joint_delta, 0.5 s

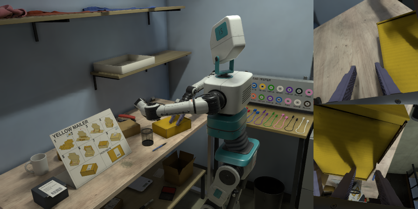R joints 80 43 -95 122 -106 38 5, 396 32 84, 16 69 -70, -98 22 0, 50. L joints 80 27 -93 69 -54 52 -85, 567 -7 67, 2 -73 -69, -94 21 -26, 49. Torso joints 381. Base. Camera -466 1491 850, 53 -77 -35, -84 -55 -5

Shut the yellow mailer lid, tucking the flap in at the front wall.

R538514512498562520479501 L519598541550539548501482 T501 B500500500
